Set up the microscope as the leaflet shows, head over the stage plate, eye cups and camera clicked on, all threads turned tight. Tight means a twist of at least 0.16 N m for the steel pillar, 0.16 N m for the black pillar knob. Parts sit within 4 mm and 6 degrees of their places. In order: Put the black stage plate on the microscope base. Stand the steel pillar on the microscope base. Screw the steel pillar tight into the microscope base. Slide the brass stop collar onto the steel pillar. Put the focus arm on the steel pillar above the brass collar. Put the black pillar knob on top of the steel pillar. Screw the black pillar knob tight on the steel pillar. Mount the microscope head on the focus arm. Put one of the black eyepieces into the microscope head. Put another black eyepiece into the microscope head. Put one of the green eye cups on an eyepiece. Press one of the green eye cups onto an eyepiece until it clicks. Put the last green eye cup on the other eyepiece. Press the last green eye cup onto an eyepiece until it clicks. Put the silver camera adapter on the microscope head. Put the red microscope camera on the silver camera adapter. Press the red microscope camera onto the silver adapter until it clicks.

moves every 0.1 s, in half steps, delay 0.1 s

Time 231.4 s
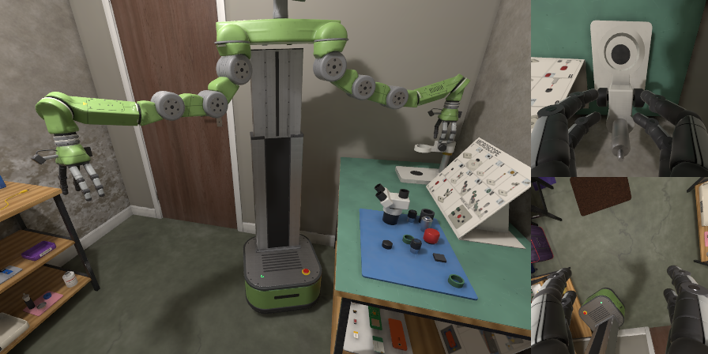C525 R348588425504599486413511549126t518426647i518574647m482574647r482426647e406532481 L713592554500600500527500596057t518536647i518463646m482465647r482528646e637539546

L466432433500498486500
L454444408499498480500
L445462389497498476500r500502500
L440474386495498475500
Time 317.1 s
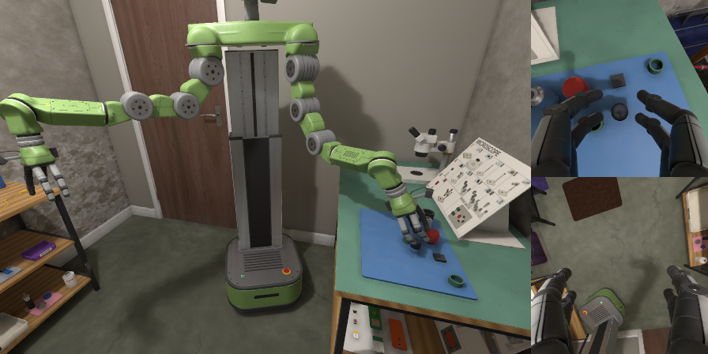C525 R320588426504599486413511549126t518426647i518574647m482574647r482426647e378531483 L614628413548582470447500416046t519531647i518469647m482469647r482531647e550577502

L508528498
L506520499
L506510499
hold
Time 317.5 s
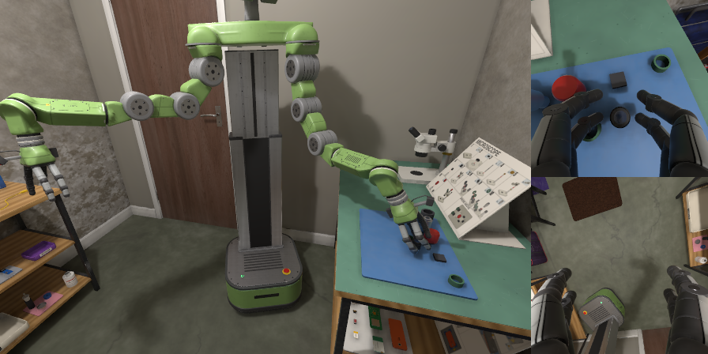C525 R320588426504599486413511549126t518426647i518574647m482574647r482426647e378531483 L616633412548582469447500416046t519531647i518469647m482469647r482531647e551576501

hold
hold
L501500503
hold
L499500502
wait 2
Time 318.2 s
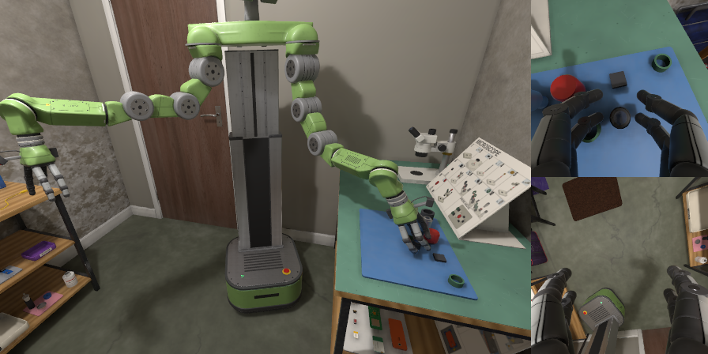C525 R320588426504599486413511549126t518426647i518574647m482574647r482426647e378531483 L616634412549582469446500416046t519531647i518469647m482469647r482531647e551577501

hold
Lt500494500i500506500m500506500r500494500
Lt500488500i500511500m500511500r500488500
Lt500489500i500512500m500512500r500488500
Lt500491497i500513496m500514496r500486496
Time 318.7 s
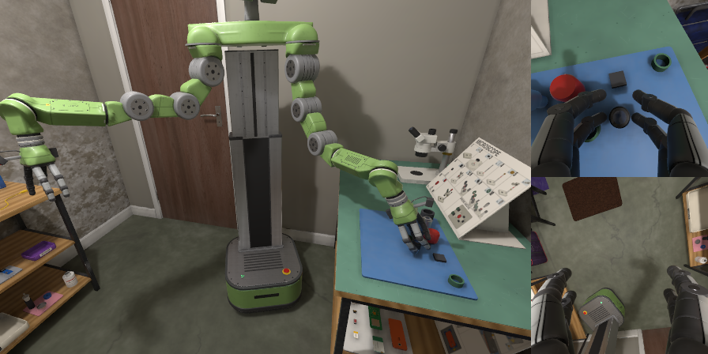C525 R320588426504599486413511549126t518426647i518574647m482574647r482426647e378531483 L616634412548582469446500416035t519525647i518474647m482474647r482526647e551577501

Lt500480491i500529487m500529487r500471487
Lt500476488i500534481m500537480r500463480
L501498503t500485493i500521489m500533484r500467484
Lt500511505i500485507m500502501r500498501
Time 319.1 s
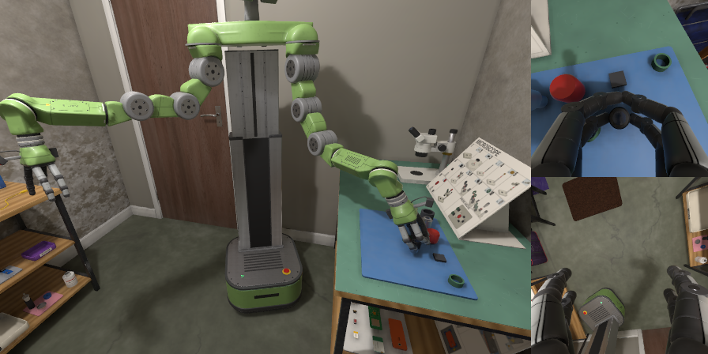C525 R320588426504599486413511549126t518426647i518574647m482574647r482426647e378531483 L616634412548582469446500416000t519507641i518497639m482481646r482520646e551577501

Li500484508
L502496504t500510504
L502480504m500504500r500495500
L503458509r500494499
